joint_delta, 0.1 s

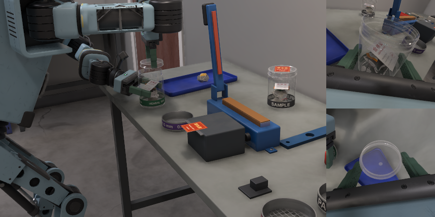R joints 116 28 -91 102 -93 89 -85, 488 -97 99, 0 0 -100, 36 93 0, 87. L joints 82 -1 -101 99 -24 -48 -97, 389 -258 54, 53 -82 -21, -84 -54 1, 81. Torso joints 381. Base. Camera -311 -1431 527, 49 79 -37, 83 -55 -6

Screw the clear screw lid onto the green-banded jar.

R527579514575534523308496 L501499498499501499498494 B500500500
